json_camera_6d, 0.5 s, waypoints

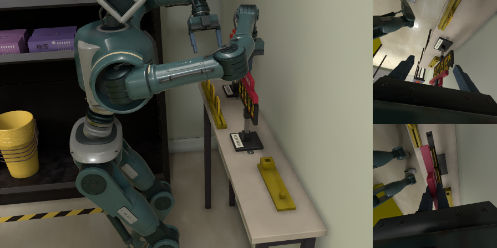R 204 -175 1529, 3 87 50, 99 -8 8, 11. L 82 -291 1684, 19 98 -2, 96 -18 23, 90. Base. Camera 1674, -3 -87 -50
{"right": {"position": [0.204, -0.175, 1.529], "rotation": [-0.114, -0.493, 0.863, 0.993, -0.083, 0.085], "gripper": 0.011}, "left": {"position": [0.082, -0.291, 1.684], "rotation": [-0.226, 0.063, 0.972, 0.956, -0.180, 0.234], "gripper": 0.090}, "base": [0.000, 0.000, 0.000]}

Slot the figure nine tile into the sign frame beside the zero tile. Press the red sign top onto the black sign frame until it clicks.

{"right": {"position": [0.213, -0.186, 1.555], "rotation": [-0.116, -0.492, 0.863, 0.993, -0.076, 0.090], "gripper": 0.000}, "left": {"position": [0.082, -0.291, 1.684], "rotation": [-0.226, 0.063, 0.972, 0.955, -0.180, 0.234], "gripper": 0.090}, "base": [0.000, 0.000, 0.000]}
